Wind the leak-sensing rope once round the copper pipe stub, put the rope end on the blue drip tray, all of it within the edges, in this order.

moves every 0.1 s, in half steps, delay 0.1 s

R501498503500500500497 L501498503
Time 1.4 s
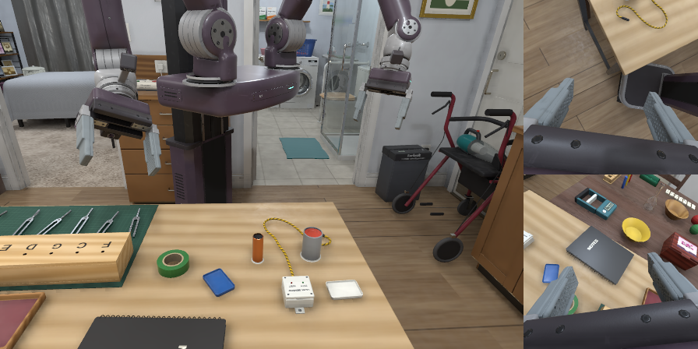C524 R451553362529556423428460443094e438451412 L577555445475591468415495553094e561448492

R520502513503496499500
R551510527507492499493
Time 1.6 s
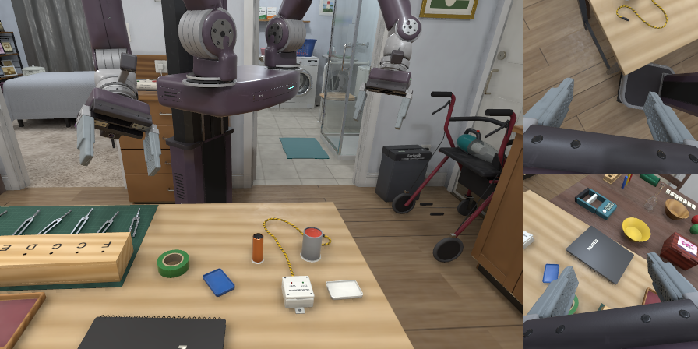C524 R452553363530556423428460443091e438451412 L578555445475591468415495553094e561448492

R579518539512486499500
R595522548514484499496 L501500503
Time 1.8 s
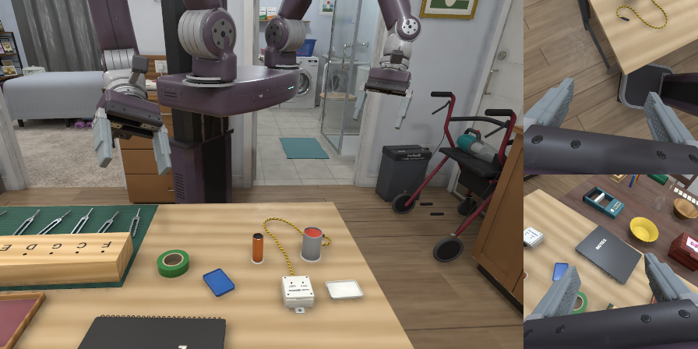C524 R458554366532559426430462439086e440451411 L577555445475591468415495553094e561448492

R599526552515482497500
R599528552515482497496
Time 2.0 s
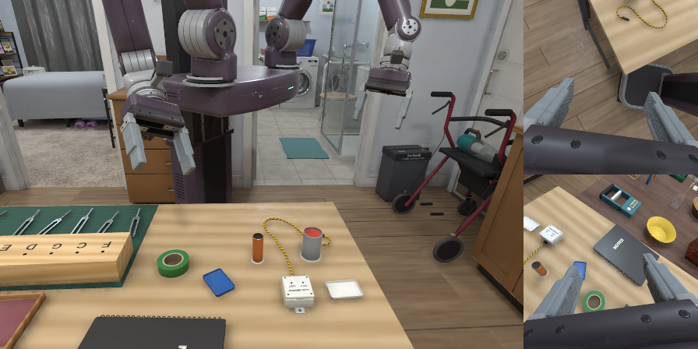C524 R468557371537563431434466433082e443451409 L578555445475591468415495553094e561448492

R599530552515482497500
R599532552515482497496
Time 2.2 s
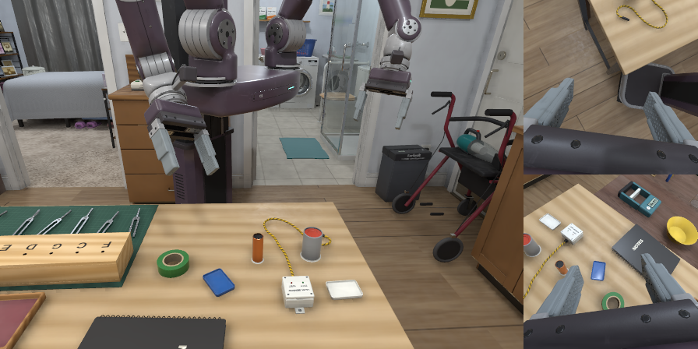C524 R479560376542566437438471427078e448453405 L578555445475591468415495553094e561448492

R597534551515482497500
R597536551515482497496
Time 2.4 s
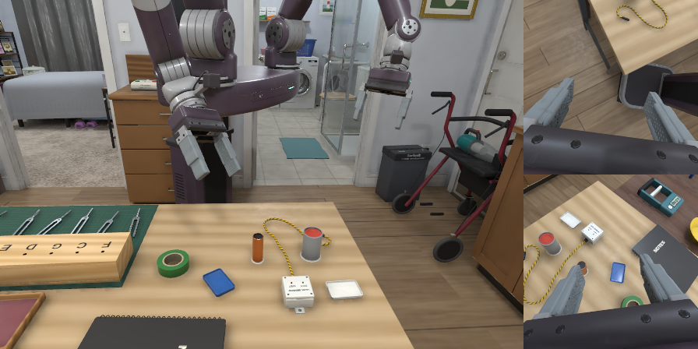C524 R489564381546569444442475422074e455456400 L578555445475591468415495553094e561448492

R599538552515482497500
R597538551515482497496e627538486 Le501500498
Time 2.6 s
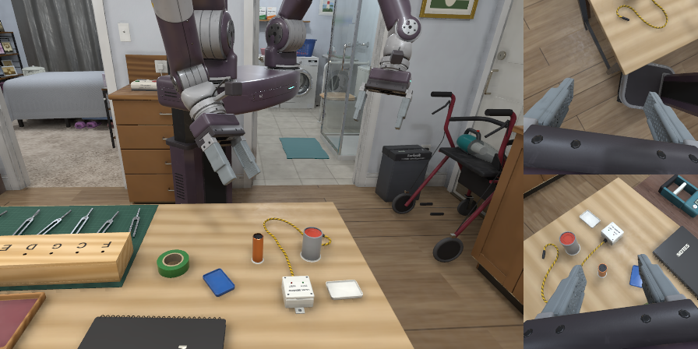C524 R499568386550571451447480417070e465460395 L578555445475591468415495553094e561448492

R597540551515482497500
R596540550514482496497
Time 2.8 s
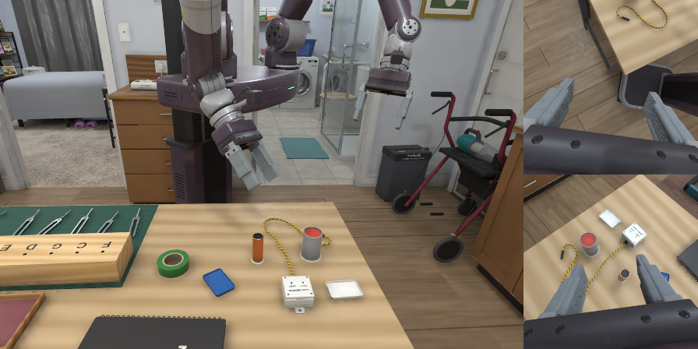C524 R510573391553574459453486413066e479464393 L578556445475591468415495553094e561447492

R593542551514482496500
R591542550514484496497
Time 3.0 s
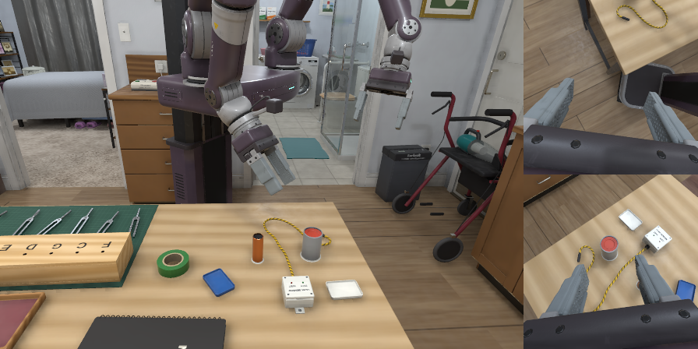C524 R520577396557575466458490410063e493468394 L578556445475591468415495553094e561447492

R582540545513486498500
R570534539513488498500
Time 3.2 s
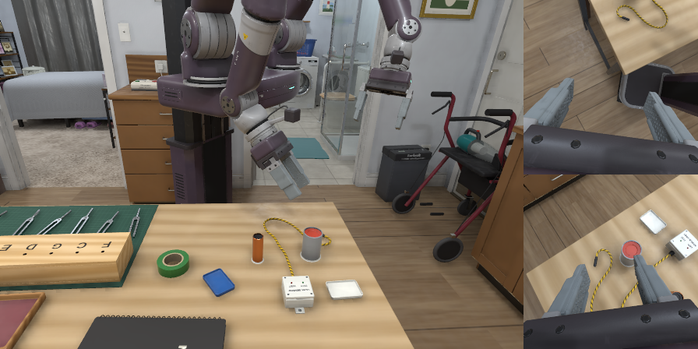C524 R529582401559576473463495407060e505472398 L578556445475591468415495553094e561447492

R547522527508490497500
R521508511
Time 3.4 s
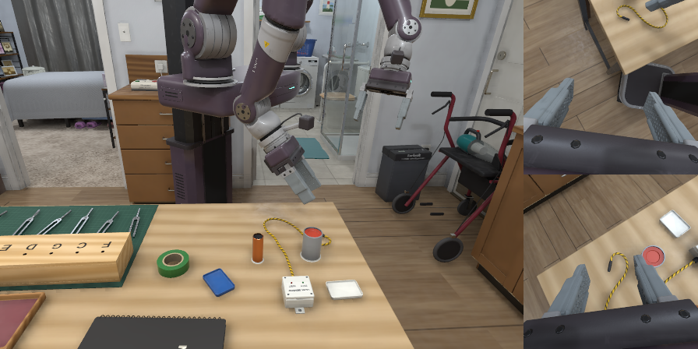C524 R536586404560577478467499406060e514475402 L578556445475591468415495553094e561447492

hold
hold
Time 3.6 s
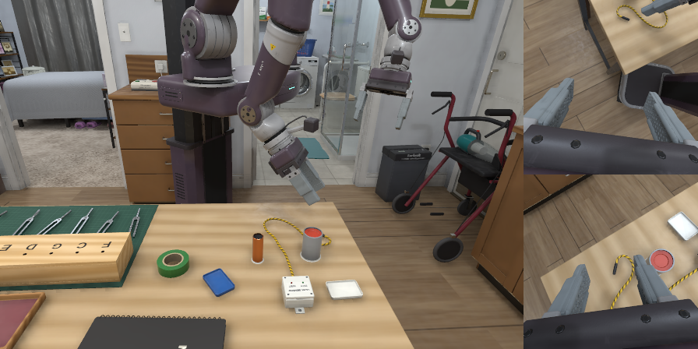C524 R537586405561577479468499405060e516476403 L578556445475591468415495553094e561447492

R499498502
hold
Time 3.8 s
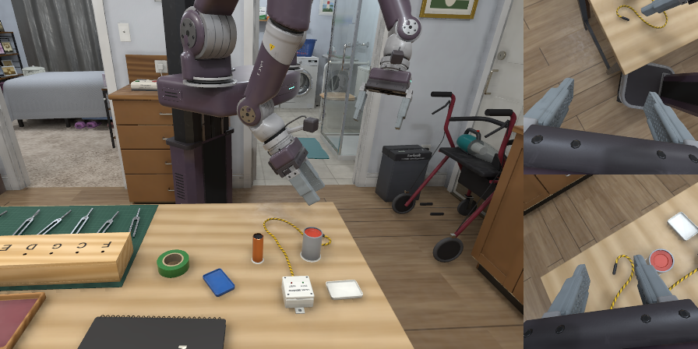C524 R537586405561577479468500405060e516476403 L578555445475591468415495553094e561447492

R502506501500502500465
R512530499501504498500
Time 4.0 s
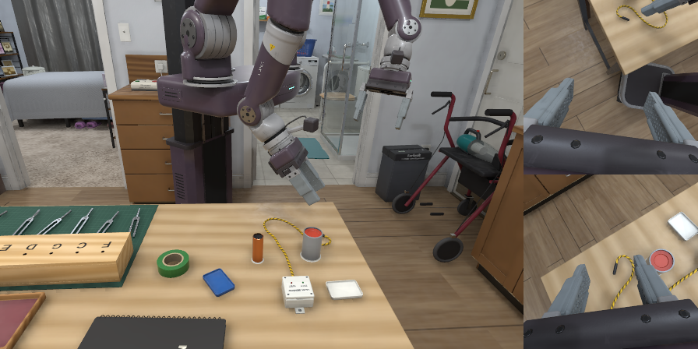C524 R537586405561577479468500405060e516476403 L578556445475591468415495553094e561447492

R520554497501506498500
R522562496499506497500
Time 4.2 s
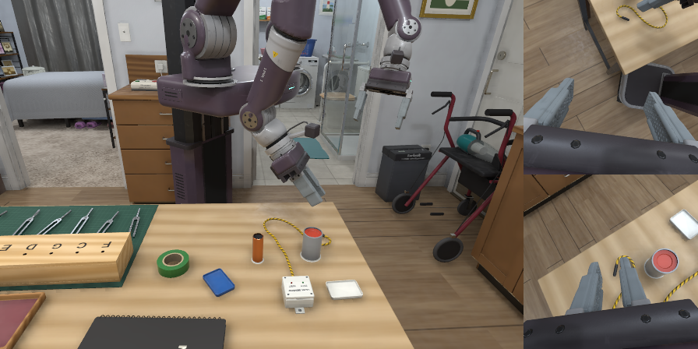C524 R539591405561576479466500406025e518479403 L578555445475591468415495553094e561447492

R520560497498506499500
R513552498498504499500
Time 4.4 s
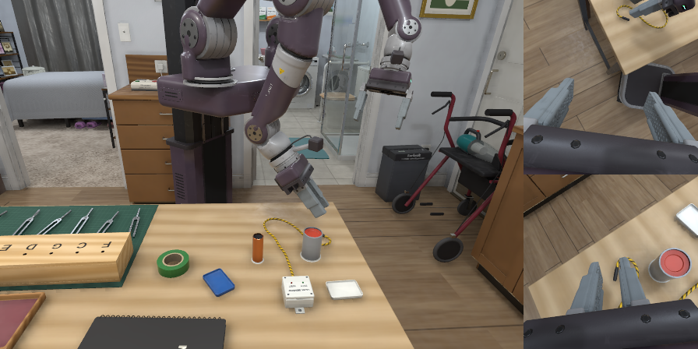C524 R541598404561576477464500407025e521486404 L578556445475591468415495553094e561447492

R509544500499502497500
R504536500
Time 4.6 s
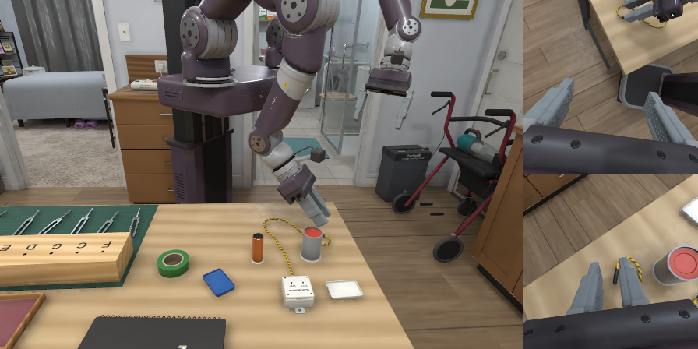C524 R543603404561576476463500407025e523492404 L578556445475591468415495553094e561447492

R503528499499500497500
R500520500
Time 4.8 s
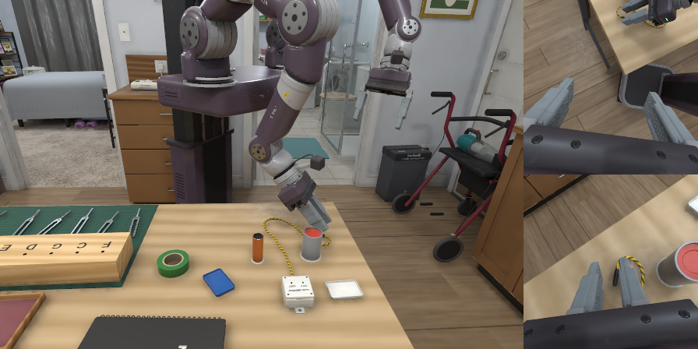C524 R543607404562575476463500407025e524497404 L578555445475591468415495553094e561447492

R500512500498500499500
R500504500
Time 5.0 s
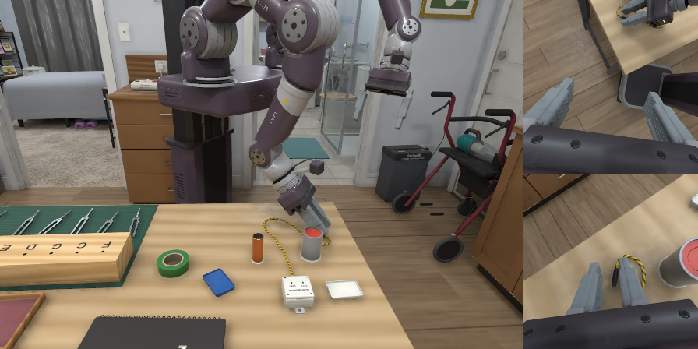C524 R543609403562575476463500407025e524500404 L578556445475591468415495553094e561447492

hold
hold
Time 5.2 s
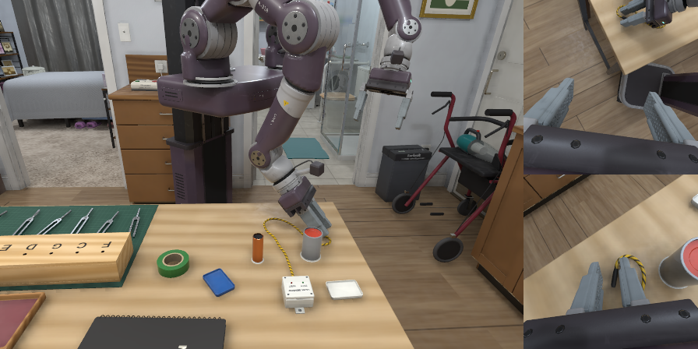C524 R544610403562574475463500407025e524501404 L578556445475591468415495553094e561447492

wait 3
R498496504
hold
hold
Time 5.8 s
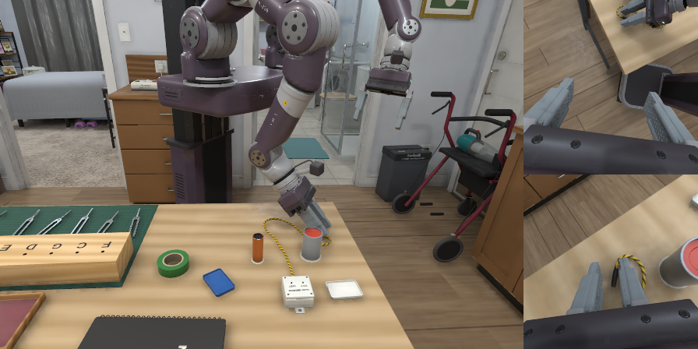C524 R544609403562574475463500407025e524501404 L578556445475591468415495553094e561447492

hold
R498500499
R498500499500500500475
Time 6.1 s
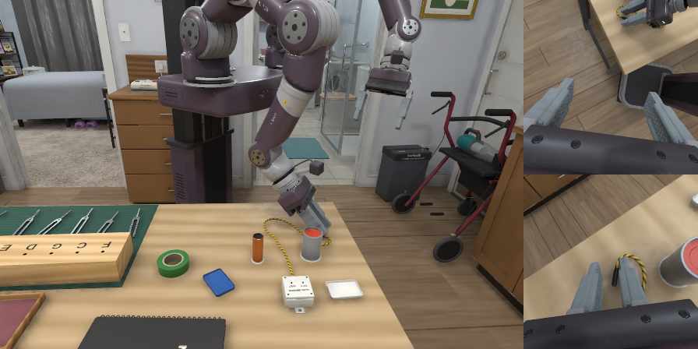C524 R543609404562574475463500407025e524501404 L578556445475591468415495553094e561447492

hold
hold
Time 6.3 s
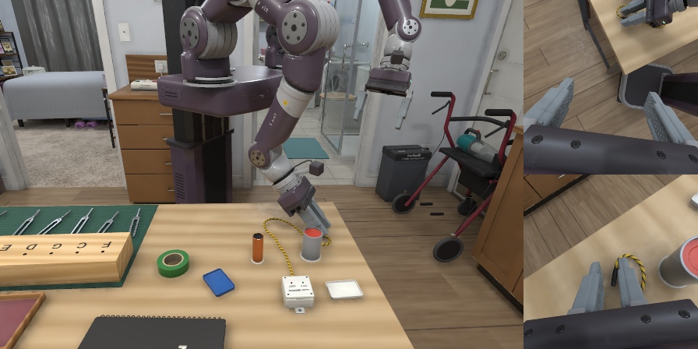C524 R543609403562574475463500407008e524501404 L578556445475591468415495553094e561447492

hold
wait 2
R499472502497498501500
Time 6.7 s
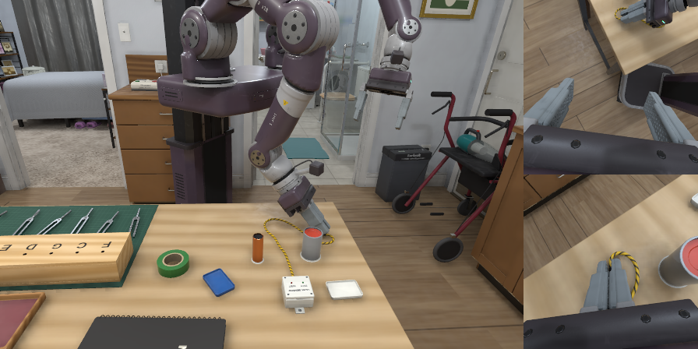C524 R543609403562574475463500407005e524501404 L578556445475591468415495553094e561447492

R499444502495496502500
R497418501493496501500
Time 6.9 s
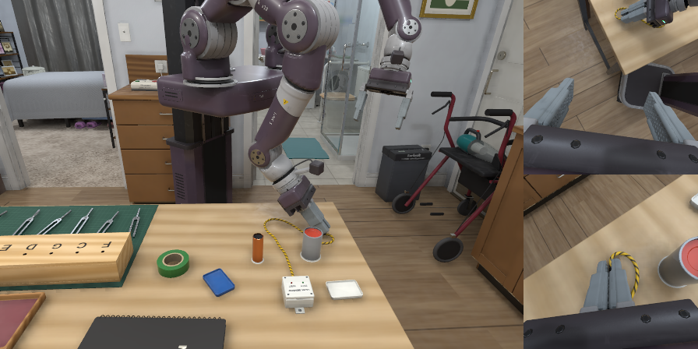C524 R543608403562574475464499407005e524499404 L578556445475591468415495553094e561447492

R496404500490498502500
R495394497488502501500
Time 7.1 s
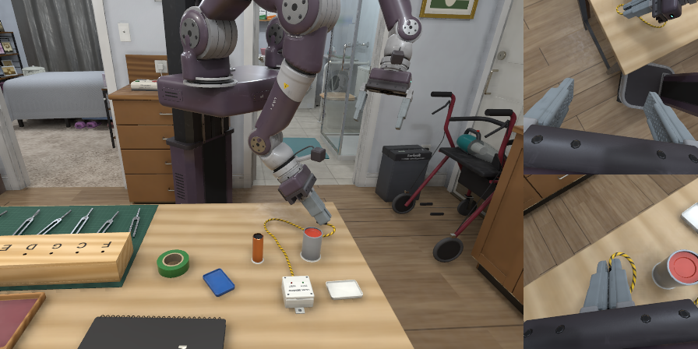C524 R543599403562574474465497406005e523490405 L578556445475591468415495553094e561447492

R493386492487506500500
R491384486484510501500
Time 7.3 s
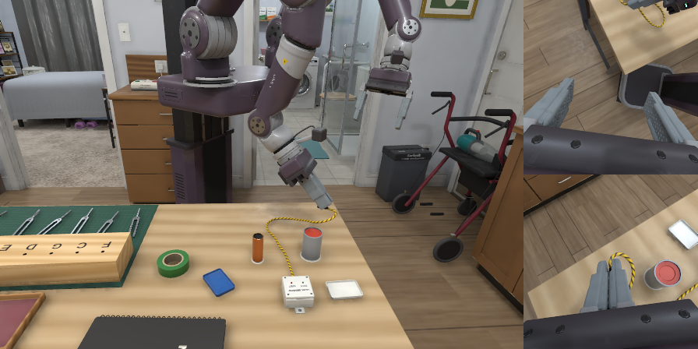C524 R543588403561574471465493407005e522480409 L578556445475591468415495553094e561447492

R491384482484512501500
R490384477486512501500
